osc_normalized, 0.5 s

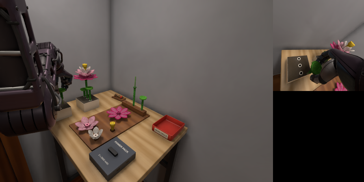R 423 -27 152, -2 7 -100, 100 -1 -2, 36, tips 13 14 104, 20 63 105, 5 61 105, -8 36 47, -19 35 43. Base. Camera -127 -368 402, 92 0 -38, 3 -100 7

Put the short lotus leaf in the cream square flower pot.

[0.205, 0.339, -0.096, -0.002, 0.002, 0.014, 0.49, 0.000, 0.000, 0.000, 0.000, 0.000, 0.000, 0.000, 0.000, 0.000, 0.000, 0.000, 0.000, 0.000, 0.000, 0.000, 0.000, 0.000, 0.000]
